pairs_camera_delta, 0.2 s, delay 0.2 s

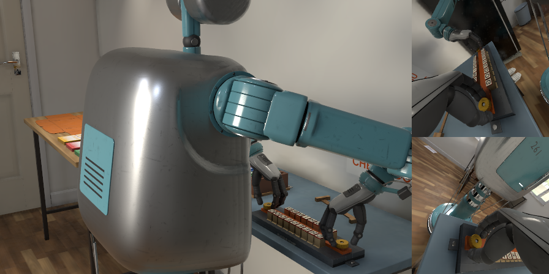R 323 242 1234, -1 97 25, -100 -1 1, 34, tips 15 22 124, 24 71 125, 6 71 126. L 174 184 1481, 4 97 23, -75 -12 65, 34, tips 15 -23 125, 24 -71 125, 6 -72 125. Base. Camera 589, -3 -97 -24

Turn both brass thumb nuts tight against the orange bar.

R: position x=-1 y=+2 z=+2 rotation rx=-1.0 ry=-39.1 rz=-10.3 grip=-1 thumb thumb_x=-1 thumb_y=+0 thumb_z=+0 index index_x=+0 index_y=+0 index_z=+0 middle middle_x=+0 middle_y=+0 middle_z=+0 | L: position x=+1 y=+2 z=+1 rotation rx=-1.0 ry=-40.1 rz=-10.3 thumb thumb_x=+0 thumb_y=+0 thumb_z=+0 index index_x=+0 index_y=+0 index_z=+0 middle middle_x=+0 middle_y=+0 middle_z=+0 | base forward=+0 left=+0 turn_left=+0.0
